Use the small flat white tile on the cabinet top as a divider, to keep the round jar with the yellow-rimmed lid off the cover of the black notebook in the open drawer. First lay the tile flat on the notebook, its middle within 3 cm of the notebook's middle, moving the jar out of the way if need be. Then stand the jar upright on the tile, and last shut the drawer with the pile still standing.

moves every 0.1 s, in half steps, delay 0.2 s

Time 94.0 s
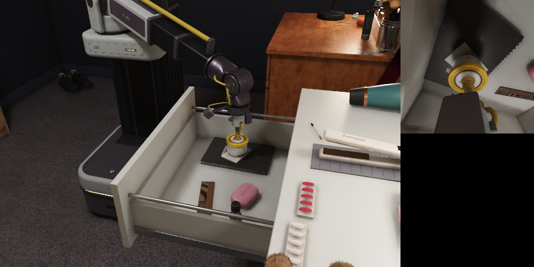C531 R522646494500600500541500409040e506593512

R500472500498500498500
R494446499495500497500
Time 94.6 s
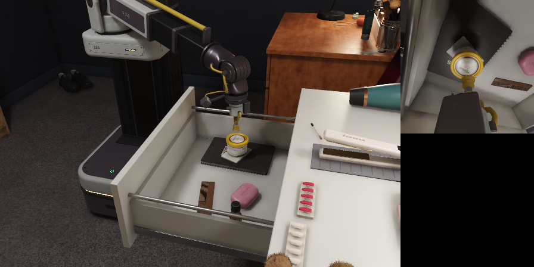C531 R519632493504600495540494408040e501581515

R421434496476518475500
R409436496475520473500
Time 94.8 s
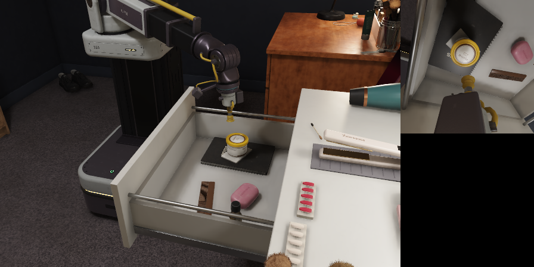C531 R513626493511599488534485407040e493576518

R403442498475520473500
R407456499481518471500
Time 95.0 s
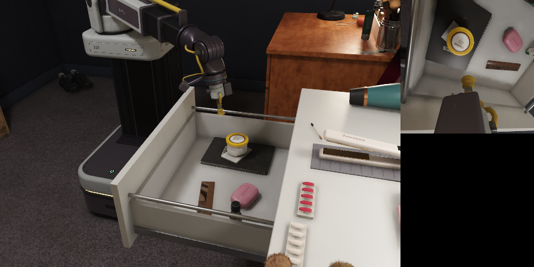C531 R505619492519596479527475407040e481571523

R416468501495514468500
R422482501507512466500
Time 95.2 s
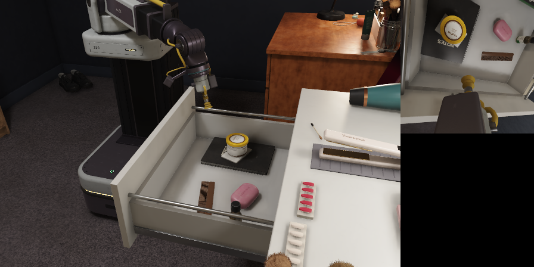C531 R496615492526592471518466408040e470569527

R424490501512510464500
R423494503512510464500
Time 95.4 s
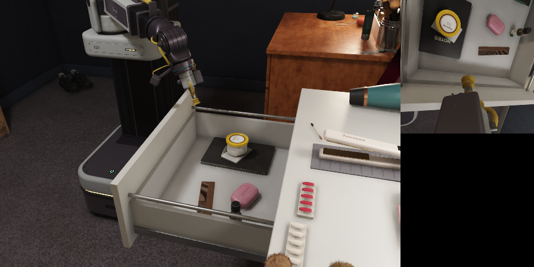C531 R488612492536589472510466407040e460568528

R423498503514510464500
R425500505514510464500
